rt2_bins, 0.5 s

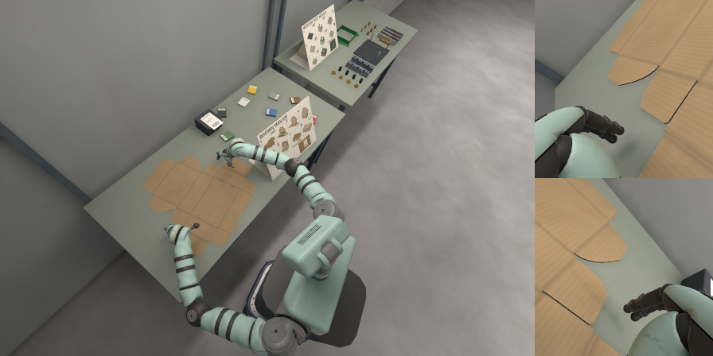R 666 -390 836, -12 2 -99, 98 -14 -12, 81, tips 13 -10 103, 18 89 104, 3 90 105. L 649 68 836, -12 2 -99, -98 14 12, 81, tips 13 10 103, 18 -89 104, 3 -90 105. Base. Camera 245 247 2045, 13 -48 -87, -89 -44 11

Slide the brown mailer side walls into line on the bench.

0 125 129 103 128 128 128 0 128 128 128 128 128 128 128 128 128 122 129 103 128 128 128 0 128 128 128 128 128 128 128 128 128 128 128 128
